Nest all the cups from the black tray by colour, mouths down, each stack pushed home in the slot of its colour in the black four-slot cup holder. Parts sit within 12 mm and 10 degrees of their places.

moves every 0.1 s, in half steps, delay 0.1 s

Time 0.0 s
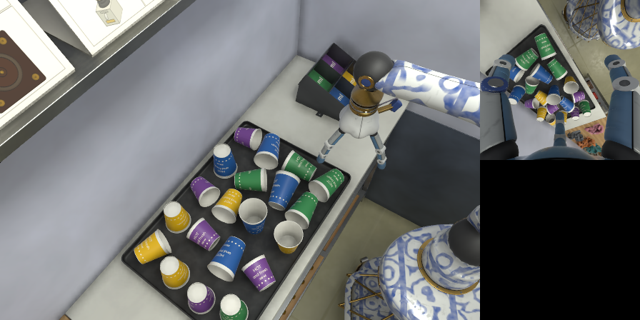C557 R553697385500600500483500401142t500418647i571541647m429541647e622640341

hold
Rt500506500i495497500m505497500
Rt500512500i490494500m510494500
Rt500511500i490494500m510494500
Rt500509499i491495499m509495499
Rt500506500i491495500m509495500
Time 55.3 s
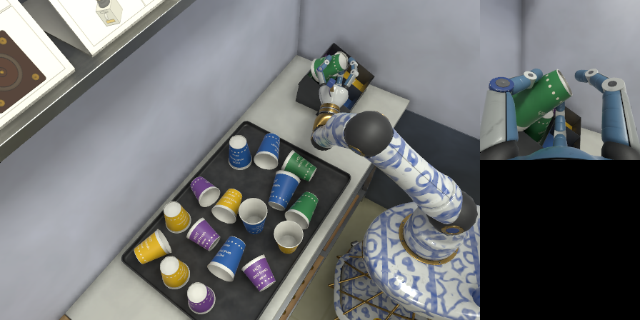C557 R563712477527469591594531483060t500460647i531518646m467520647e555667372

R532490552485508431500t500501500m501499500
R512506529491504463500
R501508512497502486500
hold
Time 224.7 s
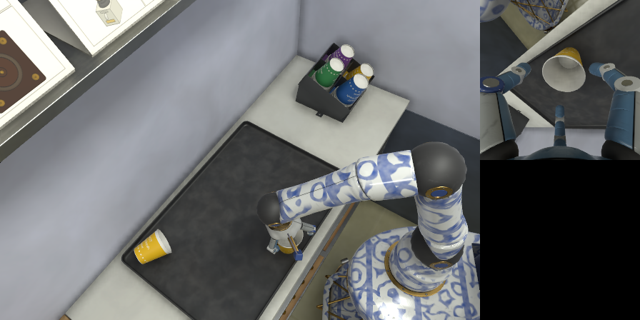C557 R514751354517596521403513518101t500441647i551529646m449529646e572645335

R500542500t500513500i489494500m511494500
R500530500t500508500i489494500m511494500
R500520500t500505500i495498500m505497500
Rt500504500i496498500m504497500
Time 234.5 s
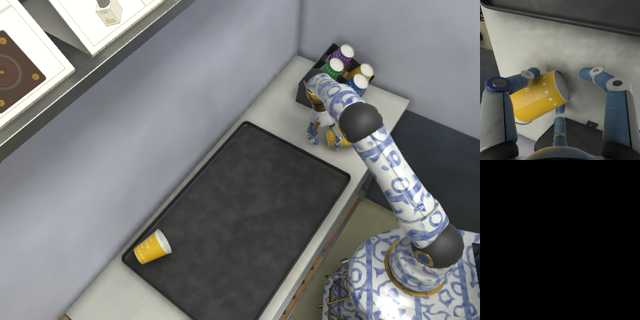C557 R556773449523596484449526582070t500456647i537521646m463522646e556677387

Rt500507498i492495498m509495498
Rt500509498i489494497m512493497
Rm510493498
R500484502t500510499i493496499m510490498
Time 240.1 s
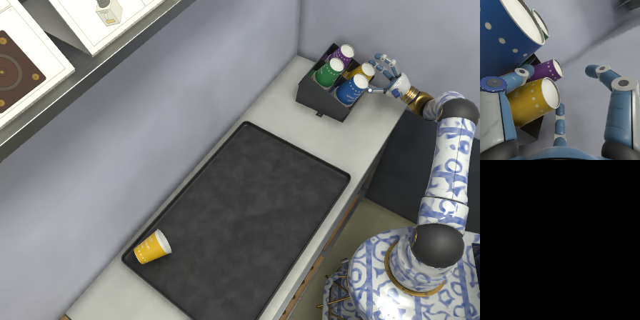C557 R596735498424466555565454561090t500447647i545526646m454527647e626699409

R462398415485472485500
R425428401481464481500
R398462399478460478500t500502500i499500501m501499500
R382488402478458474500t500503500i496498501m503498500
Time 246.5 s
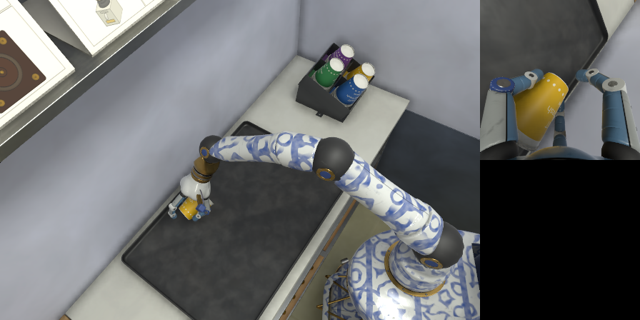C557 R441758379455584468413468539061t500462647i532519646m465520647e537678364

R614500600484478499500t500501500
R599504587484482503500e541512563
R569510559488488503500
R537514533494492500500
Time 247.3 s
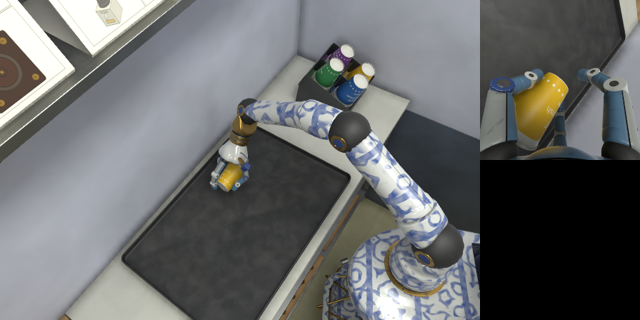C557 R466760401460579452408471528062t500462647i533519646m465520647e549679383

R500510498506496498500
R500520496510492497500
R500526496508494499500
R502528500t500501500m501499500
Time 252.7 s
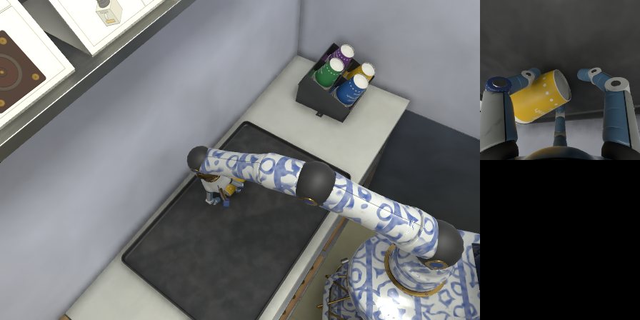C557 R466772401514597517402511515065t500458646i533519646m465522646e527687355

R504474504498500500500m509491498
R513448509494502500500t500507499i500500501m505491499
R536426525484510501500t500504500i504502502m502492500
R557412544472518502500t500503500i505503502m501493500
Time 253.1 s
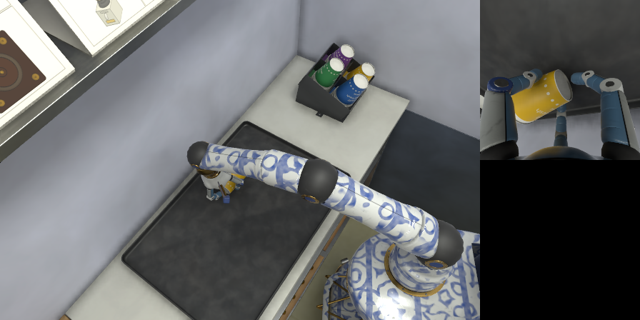C557 R468767401514598516402511515056t500460646i525514644m468522646e529684355

R579408560460524507500t500502500i505503501m501495500
R591410567455526511500i504502501m501497500
R598414571455528515500t500502500
R600418573455528519500t500501500i502501501m501498500
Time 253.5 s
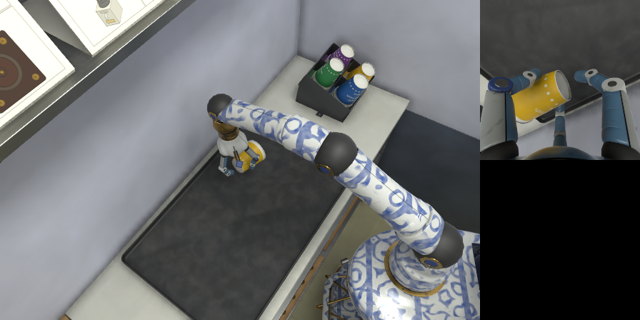C557 R482748412509599489404511527061t500460647i530518646m465520647e541676369

R602420575458528523500i502501500
R602424573460530527500
R603430571464530533500m501499500
R608434572467530537500i501501500
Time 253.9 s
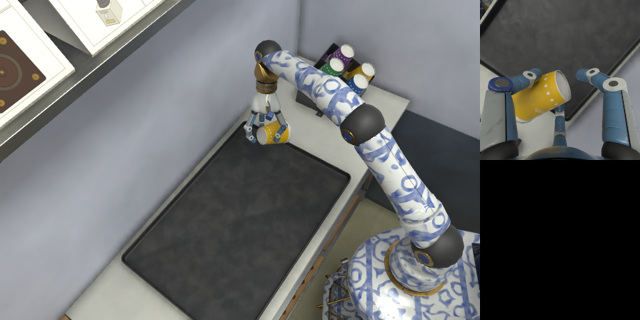C557 R502730427487591461410506544063t500459647i533519647m465520647e558673385

R612438574469532540500
R612442574473534542500
R614448574479536546500t500501500
R620454573483540547500
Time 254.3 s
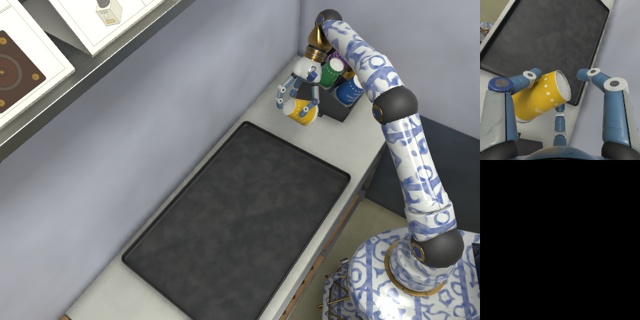C557 R524716442453573450423494563064t500459647i534519646m464521647e578672395

R626460573486542551500
R628466573492546555500
R632476574498550556500
R640482576504556558500
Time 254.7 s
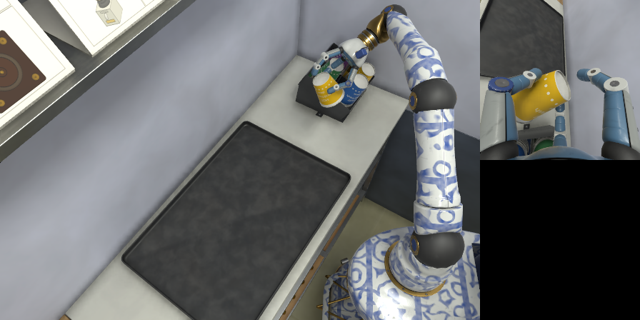C557 R549707457418545464451477584064t500459647i534520646m464521647e600672399

R642490574512560557500e589502485
R644500574518566557500e581504482
R640512572524572554500
R634526572526574550500
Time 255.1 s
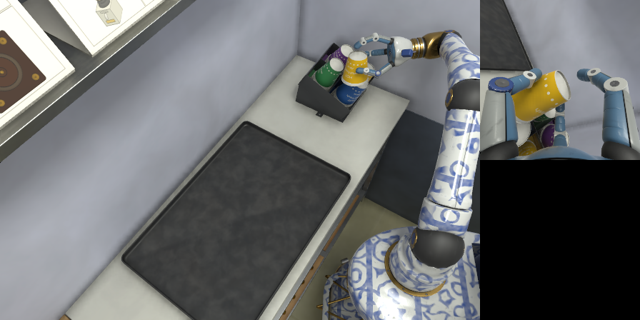C557 R578703475400507506503460591064t500459647i534520646m464521647e620673396

R607552570525568540500
R577574566522560530500
R538572547515540517500
R508554525507520508500
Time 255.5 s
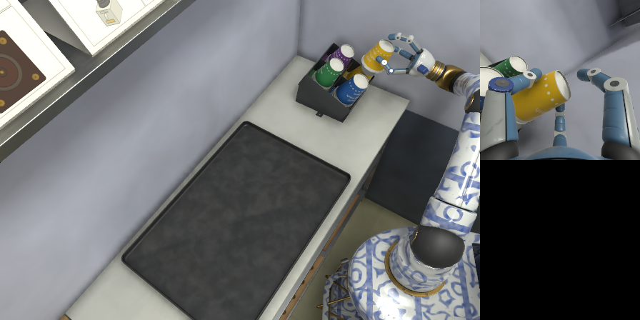C557 R602711491418473549556454568064t500459647i534520646m464521647e632681397

R495530510
R496510504
R498500500500502500500
hold
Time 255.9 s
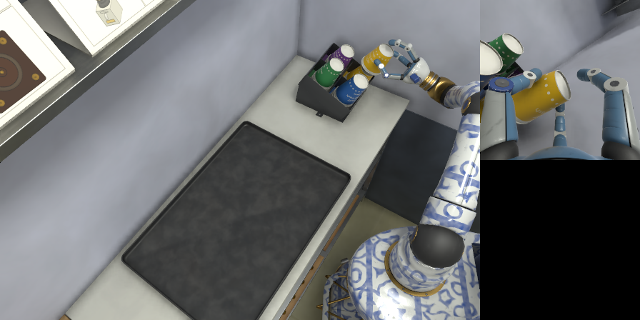C557 R603718494423468556564454562064t500459647i534520646m464521647e633686400

hold
R494516502502500502500
R486532505504498504500
R481548511
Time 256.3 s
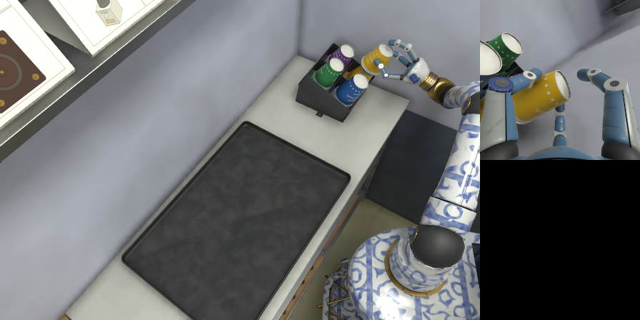C557 R603719495424467556564454561064t500459647i534520646m464521647e633687400

R479556514
R477560516
R477560516
R479554514
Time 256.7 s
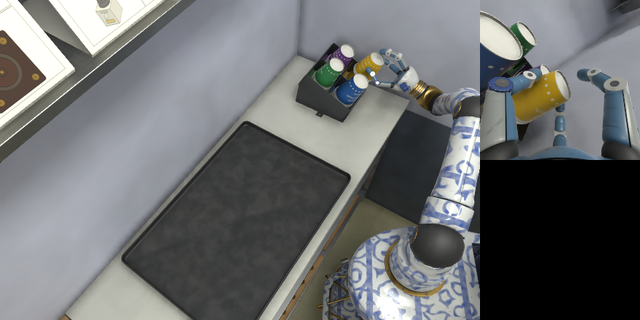C557 R598731497424466555564454561064t500459647i534520646m464521647e632697405

R483546511t500501500
R488534507t500501500m501500500
R492522505t500499500m499500500
R494512502t500499500i501501500m498499500
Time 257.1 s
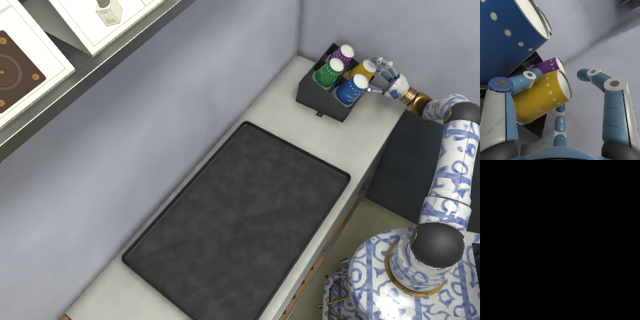C557 R595740500424466555565454561065t500459647i534520646m465522647e631705409

R496508502t500498500i502501500m497499500
R498504502t500498500i503502500m497499500
Rt500494500i506504500m495501500
R500500500t500488499i511506500m490504499
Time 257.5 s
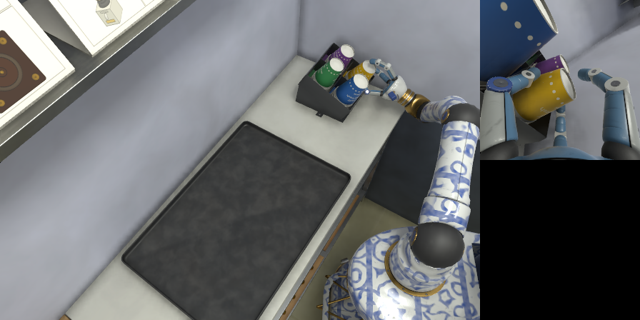C557 R594742500424466555565454561070t500456647i535521646m462523647e631707409

Rt500490499
Rt500495500m495503500
Rm499501500
Rt500501500
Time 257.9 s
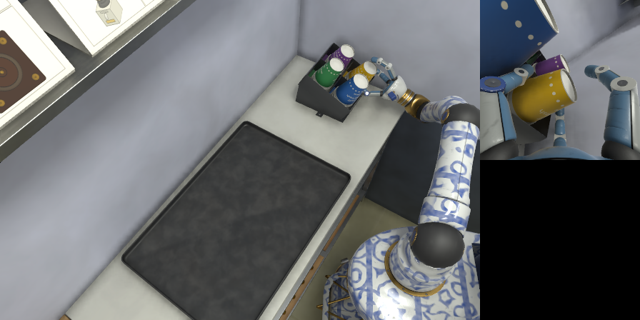C557 R594743500424466555565454561091t500446647i545526646m453527647e631707409

R500498500
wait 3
R508478493
R517452487
R530420472
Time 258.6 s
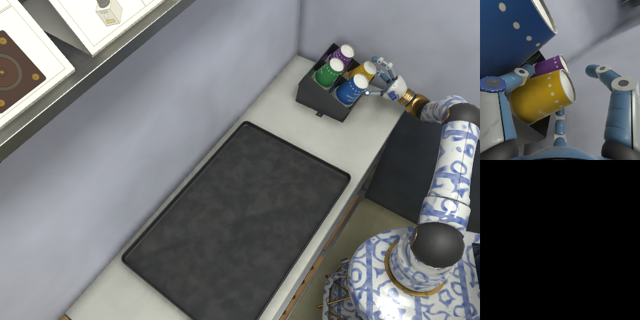C557 R595741500424466555565454561091t500447646i546526646m453527647e631705409

R535402453t500497500i503502500m498501500
R534398417t500492500i508504500m493504500
R526410388502496498500t500491500i508505500m492505500
R516428368502496500500
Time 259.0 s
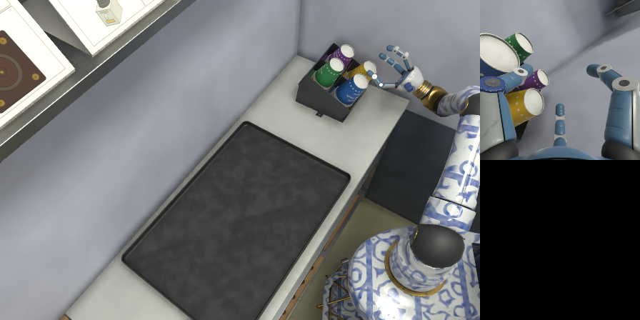C557 R601722490424466556565454560097t500443647i549528647m451528647e634686399

R510446369i503502500
R504464395500498502500
R501478434
R502490468502498500500
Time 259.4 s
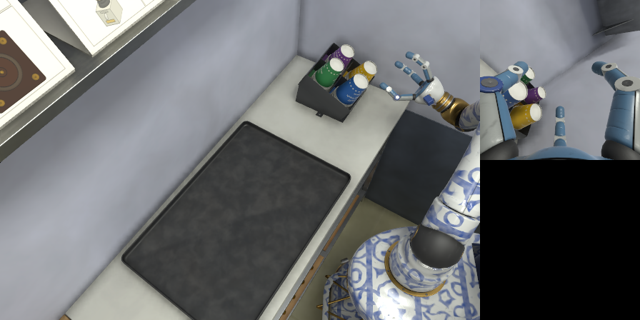C557 R604711464424466556565454561110t500437646i554532647m446532647e633667384

hold
hold
hold
hold
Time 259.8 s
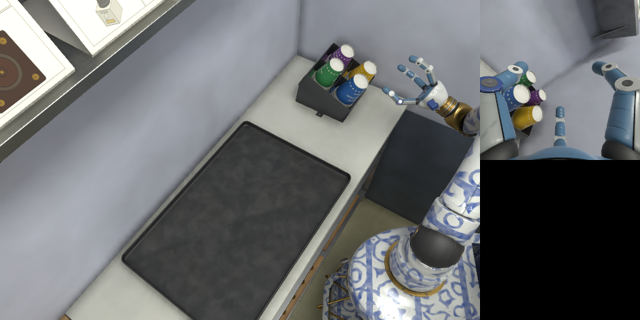C557 R604709460424466555565454561110t500437646i554532647m445532647e633665382

hold
hold
hold
hold
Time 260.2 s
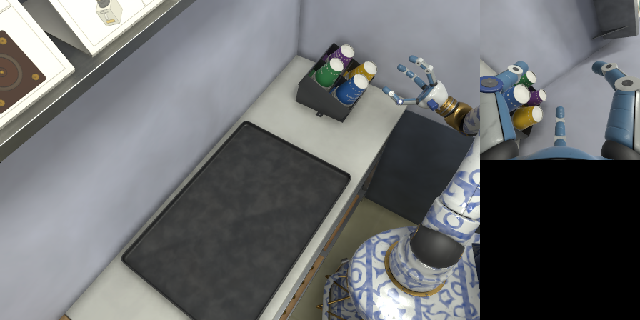C557 R604709460424466555565454561110t500437646i554532647m445532647e633665382

hold
hold
hold
hold
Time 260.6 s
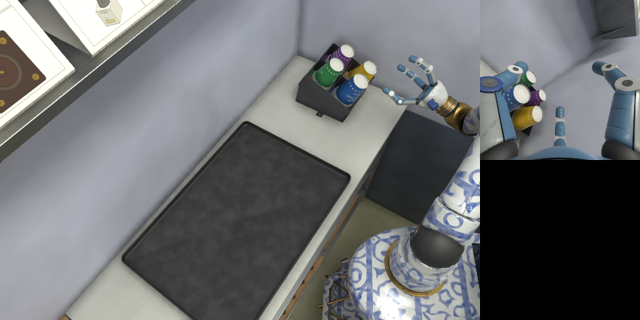C557 R604709460424466555565454561110t500437646i554532647m445532647e633665382

done
